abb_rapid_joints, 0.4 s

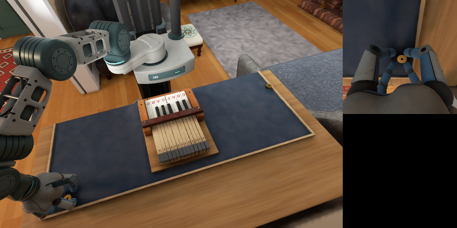R joints 64 -30 61 55 0 64 13, 568 -433 30, 0 0 -100, 69 -72 0, 35, tips 0 -27 157, 27 0 157, 0 27 158, -27 0 157. Torso joints 540. Base. Camera 751 -75 621, -55 11 -83, 29 96 -6
MoveAbsJ [63.6,-30.4,61.2,55.3,0.0,63.7,13.0], vmax, fine, tool0;
g_MoveTo 35.2;
Set_thumb [0.0,-27.2,157.4];
Set_index [27.1,0.0,157.5];
Set_middle [0.0,27.0,157.9];
Set_ring [-26.8,0.0,157.1];
Set_torso [540.4];
Set_base [0.0,0.0,0.0];

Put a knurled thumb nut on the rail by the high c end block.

MoveAbsJ [62.1,-28.9,62.6,53.0,0.0,64.6,13.0], vmax, fine, tool0;
Set_thumb [0.0,-27.4,157.9];
Set_index [26.5,0.0,157.3];
Set_middle [0.0,27.3,157.4];
Set_ring [-27.1,0.0,157.2];
